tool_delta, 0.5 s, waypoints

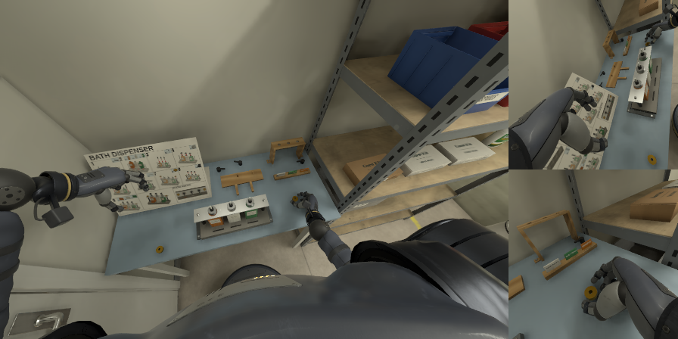R 201 740 352, -51 68 52, 72 0 70, 22, tips 15 21 124, 16 73 125, 6 43 73, -10 40 63, -21 39 59. L -351 442 214, 0 100 0, -52 0 -85, 62, tips 15 -8 125, 24 -85 125, 6 -85 125, -10 -40 66, -21 -39 60. Base. Camera 763, 0 82 57, 100 0 0

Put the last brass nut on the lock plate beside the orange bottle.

R516500486500500500501t500500500i500500500m500500501r500500502l501500501 L500500500500500500499t500500500i500499500m500500500r500500499l500500500 B500500500
